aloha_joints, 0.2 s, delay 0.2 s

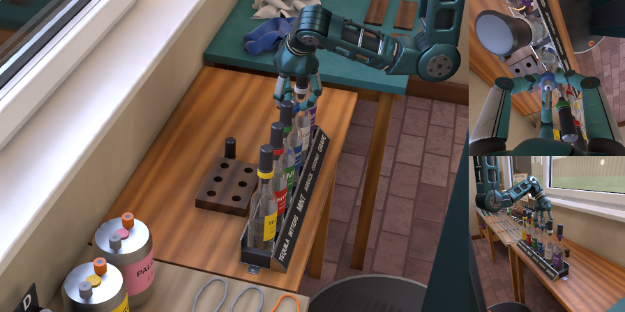R joints -30 -12 124 -39 -98 -116, 322 60 234, 0 0 -100, -71 70 0, 25, tips 0 -20 151, 20 12 151, -17 10 151. Torso joints 825. Base. Camera -208 1405 1174, 36 -71 -60, -88 -46 3
[-0.523, -0.205, 2.163, -0.676, -1.702, -2.019, 0.17, 0.000, -0.020, 0.151, 0.020, 0.012, 0.151, -0.017, 0.010, 0.151, 0.825, 0.000, 0.000, 0.000]

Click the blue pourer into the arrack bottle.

[-0.521, -0.195, 2.191, -0.679, -1.730, -2.044, 0.07, 0.000, 0.006, 0.137, -0.012, -0.007, 0.128, 0.016, -0.008, 0.127, 0.826, 0.000, 0.000, 0.001]
